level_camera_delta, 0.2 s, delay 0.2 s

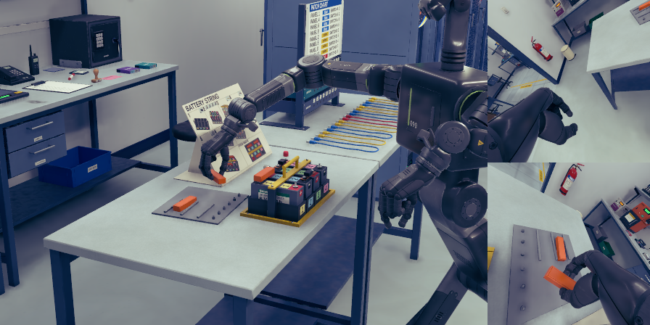R -88 714 2041, -1 100 0, -87 0 -49, 20, tips 15 29 124, 23 64 125, 7 64 125, -10 42 56, -22 42 51. L 337 591 1376, 0 100 0, 99 0 16, 6, tips 16 -32 124, 16 -62 126, 6 -43 74, -10 -40 66, -22 -39 59. Base. Camera 792, 0 31 95, 100 0 0

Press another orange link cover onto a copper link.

R554473508499439499485t502522493i499490497m499488495r500502499l500500500 L500500500500500500501t500500500i500500500m500500500r500500500l500500499 B500500500
